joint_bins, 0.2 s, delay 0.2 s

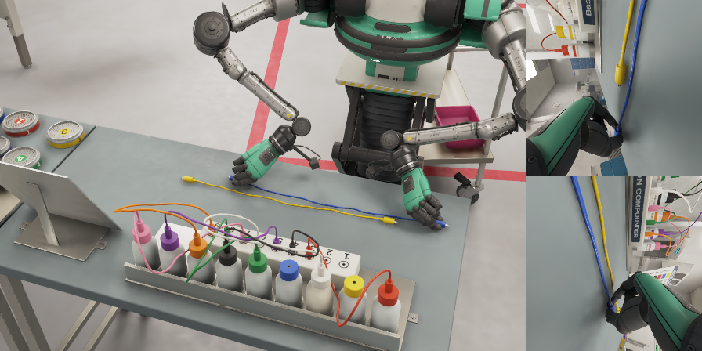R joints 78 52 -125 119 14 -102 77, 369 -326 14, -7 -76 -64, 100 -10 0, 4, tips 15 34 123, 16 61 124, 6 44 65, -10 42 58, -21 41 52. L joints 66 33 -111 112 12 -112 71, 382 196 14, 2 77 -64, -100 2 0, 2, tips 15 -33 124, 16 -58 126, 6 -44 70, -10 -40 62, -21 -39 56. Torso joints 335. Base. Camera 1526 182 1072, -72 -27 -64, -33 94 -3

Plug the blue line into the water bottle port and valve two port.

134 132 131 138 132 122 123 0 128 129 128 129 126 128 128 128 128 128 128 128 128 128 128 147 124 118 137 147 123 137 0 128 128 128 128 128 128 128 128 127 128 128 128 128 127 127 128 128 128 128
